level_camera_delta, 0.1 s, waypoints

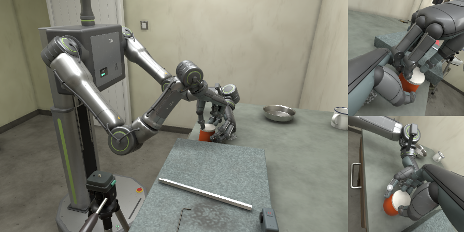R 138 418 884, 1 100 -1, 83 -1 56, 40, tips 15 24 148, 28 80 148, 8 84 149, -12 51 67, -26 49 61. L 141 468 884, -74 55 -39, -46 0 89, 59, tips 17 -18 148, 28 -93 149, 7 -95 149, -12 -51 67, -26 -50 60. Camera 1421, 0 40 92, 100 0 0

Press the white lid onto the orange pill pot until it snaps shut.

R499526497501501502485t503515498i499497500m500495499r500500500l501500500 L500500500500501500486t501490499i500505500m500508499r500501500l501501501
